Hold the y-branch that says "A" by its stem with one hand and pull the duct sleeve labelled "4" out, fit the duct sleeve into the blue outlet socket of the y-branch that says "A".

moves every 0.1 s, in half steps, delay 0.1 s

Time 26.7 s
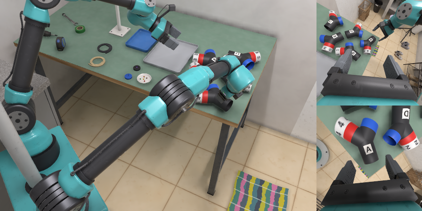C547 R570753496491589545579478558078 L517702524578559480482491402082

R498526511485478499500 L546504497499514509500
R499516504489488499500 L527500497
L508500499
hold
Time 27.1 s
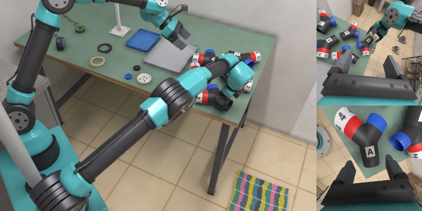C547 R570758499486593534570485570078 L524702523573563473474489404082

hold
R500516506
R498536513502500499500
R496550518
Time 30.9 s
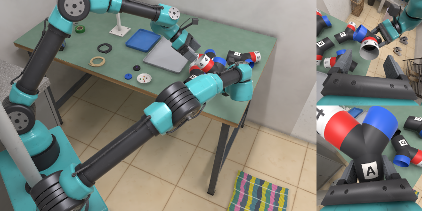C547 R558741507468548582594506533061 L536716519573562473473489404082

L500500500
hold
L505506496498502501500
L512520492497502503500
L523532486
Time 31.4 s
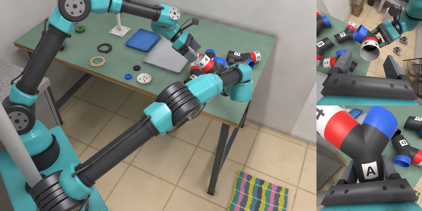C547 R558741507468547582594506533061 L536716519573562472473489404082

L532536483499502503500
L531532485
L522522490
L513510494
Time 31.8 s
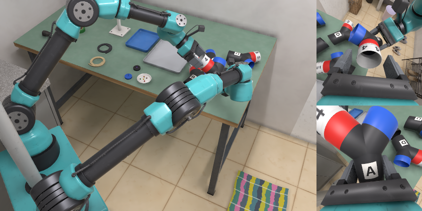C547 R558741507468547582594506533061 L542723516571564470472487405082

L506504498
hold
hold
L500500500
L500500500500500500460
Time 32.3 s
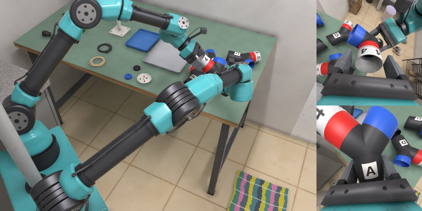C547 R558741507468547582594506533061 L544724515571563470472487405082

L500500500500500500460
L500500500500500500460
L500500500500500500460
L500500500500500500460
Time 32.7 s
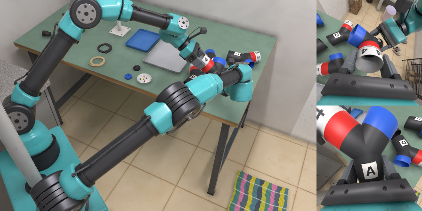C547 R558741507468547582594506533061 L544724515571563470472487405060

R501500502 L500500500500500500490
L498498501500500500490
R500500500498502501500 L494496502500500500490
L490492501
R504502499496504501500 L487488505
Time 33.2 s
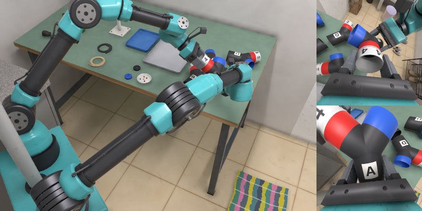C547 R558741507468547582594506534061 L543724515571563471472487405059

L485484505
L481482507
L477480508
R506506500498504501500 L475480508
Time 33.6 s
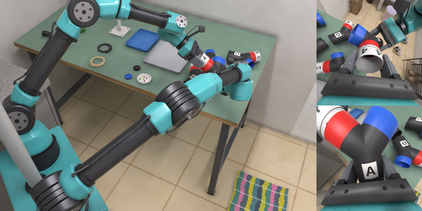C547 R558741507467548582594506534061 L541723516572564471473487405059

R501502502502500499500 L477482508
R498500501503496497500 L476482510498504501500
R499502498505488490500 L477484514494506502500
R499504496506480481500 L482494517491512503500
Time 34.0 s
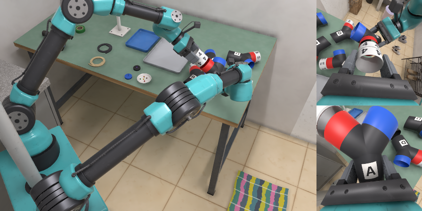C547 R558741507468547582594505534061 L536718518571563470471487405059

R498506494507478477500 L488502515488516502500
R497506497509476476500 L491506516486516503500
R497506497509474476500 L494508513489518504500
R497506497509476476500 L496510512491518503500
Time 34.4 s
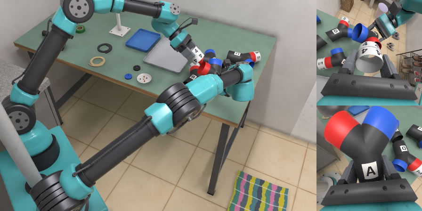C547 R558743506463549579587488548061 L533718521566561457462478410059

R497504497508476474500 L499510511490518501500
R497502497508476474500 L501512510490518501500
R496502499509476476500 L503514508490518501500
R496502499509476476500 L504514505492520503500
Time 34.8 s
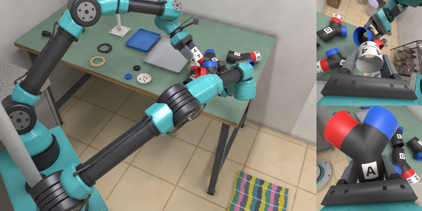C547 R557744506458552574572469562061 L533720524558559444451471418059

R494502500509476476500 L505516502494520502500
R495502498507476477500 L506516500494520502500
R495502498507478477500 L508518497494518502500
R496502499506482481500 L510516492496514501500
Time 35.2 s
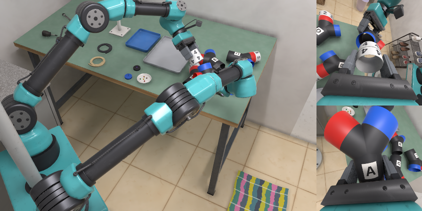C547 R556744505454556570552453571061 L534723524548556433440466428059

R496500501504488488500 L507510491497510499500
L504506494
R499500498
hold
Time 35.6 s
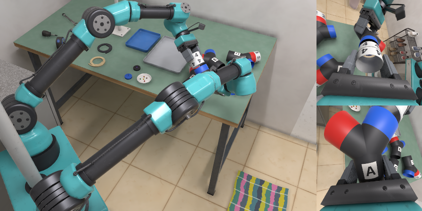C547 R555744505454558567540446574061 L535725523543555428434465434059

R500500500
L502500499
L503502497
L506506494
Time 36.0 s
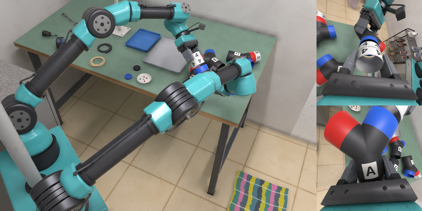C547 R555744505454558567541446574061 L536726523543555428434464433059

L506506492
L504506492
L504506494
L504506494
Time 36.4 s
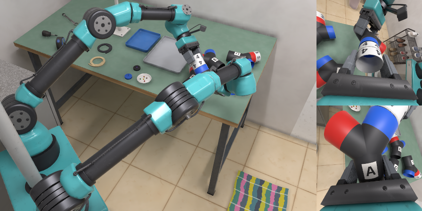C547 R555744505454558567541446574061 L536727521543555428434464433059

L504504494
L502504495
L501502497
hold
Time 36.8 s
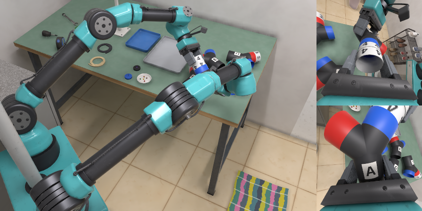C547 R555744505454558567541446574061 L537728520543555428434464433059

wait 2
L503504497498500501500
R500500500500502500500 L507508491
L509510489
L510510486499500498500
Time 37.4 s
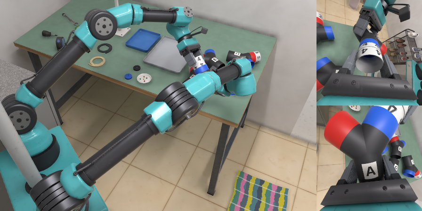C547 R555744505454558567541447574061 L538729519543554428434464434059

R497498503501502502500 L511514482
R497498503501502504500 L512514481
R498496505 L512514481
R496494508501502504500 L512516479
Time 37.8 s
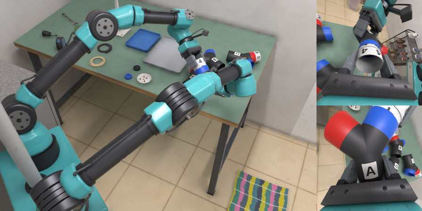C547 R556745504454558568542447574061 L539730517543554428434464434059

L511516477
L513518476
hold
hold
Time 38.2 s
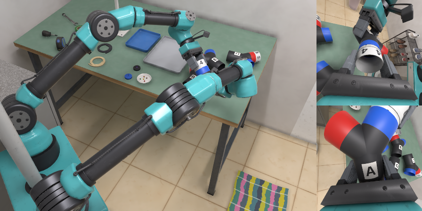C547 R556745504454558568542447574061 L540731516543554428434464434059

hold
R493492511503502501500 L501504496
R493494511503500501500 L495496504
R494494508500500500500 L493494509
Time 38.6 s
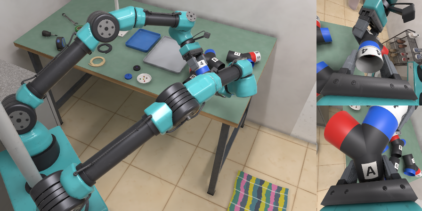C547 R556745505454558567541447574061 L540731516543554428434464434059

R499498503500498500500 L494494508
L496494506
hold
hold
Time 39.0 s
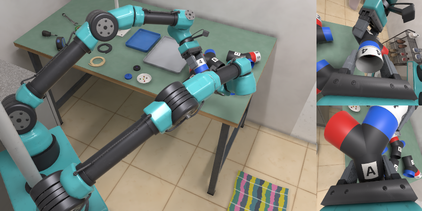C547 R555744506454558567541447574061 L539730517543554428435464434059

hold
L499498503500500500521
hold
L500500500
L500500500
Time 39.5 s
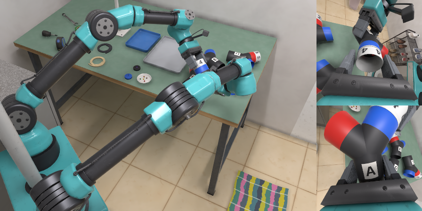C547 R555744505454558567541447574061 L539730517544554428435464433076

L493492511
L483480525
L471470540502498499500
R502502499499502498500 L463462547506494500500
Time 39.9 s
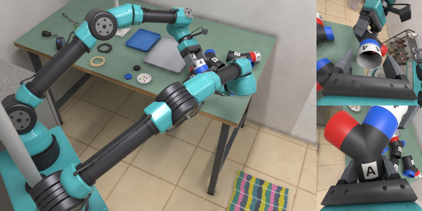C547 R555744505453558567541447574061 L538728520544554428435464433080

R513508502493506498500 L456462545512488498500
R527516504487512498500 L450462534518482496500
R531524504480516496500 L441468518522478497500
R530526502475520494500 L433472502520480497500
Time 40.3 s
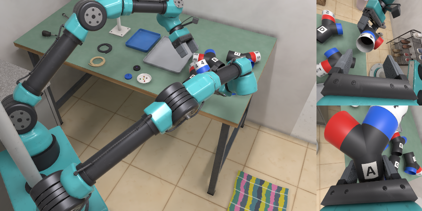C547 R558746506457562566543450575061 L529720529550559437440471425080

R526528502472522493500 L438478492515486499500
R522526501472522493500 L449484488510490499500
R518526498473522495500 L471492491
R514530497473522495500
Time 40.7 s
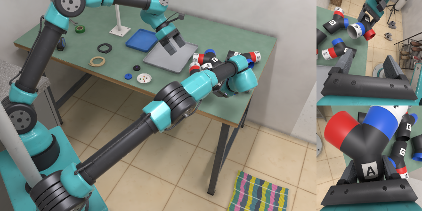C547 R564752506469576558553463576061 L516716528558565451449481416080

R512532498473522495500
R509534497473522495500
R508542497473520495500
R506546498475518494500
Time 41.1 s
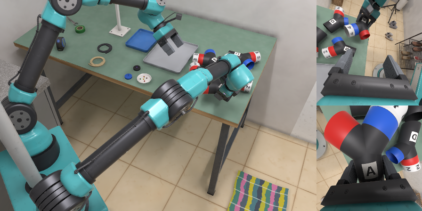C547 R567759505481587545565477573061 L514715528558565451450482416080

R504548499484512497500
R504548499
R504538501
R501528502
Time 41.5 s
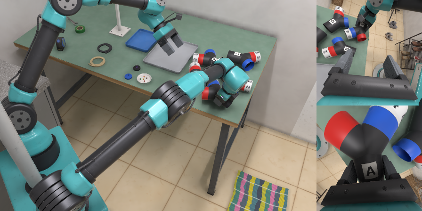C547 R568769504486593535571484569061 L514715528558565451450482416080

R500520500
R500514500
R500508500
hold
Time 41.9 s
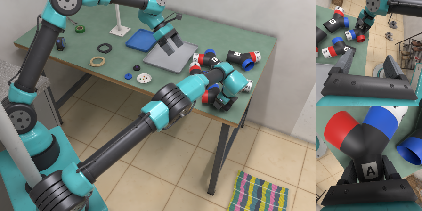C547 R568774505486593535570484569061 L514715528558565451450482416080

hold
R500502500500500500513
hold
hold
hold
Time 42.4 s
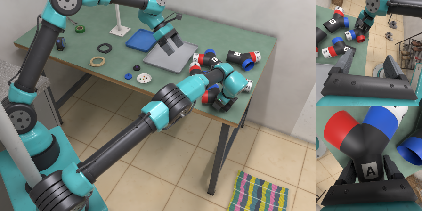C547 R568775505487593535570484569073 L514715528558565451449482416080

R501492497
R504482492
R506462485499500498500
R507442477501502496500
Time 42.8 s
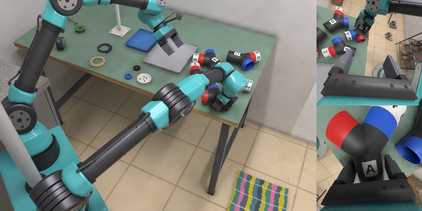C547 R568773504487593535570484569074 L514715528558565451449482416080

R505428471505504490500 L500500500
R501426466509508482500
R489428462510510475500
R475430453510512473500
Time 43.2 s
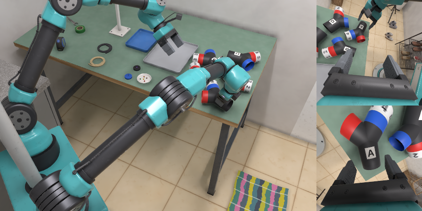C547 R569759498495592539571476566074 L514715528558565451449482416080

R467442454509510478500
R466458463506506485500
R474476473504504492500
R490490489
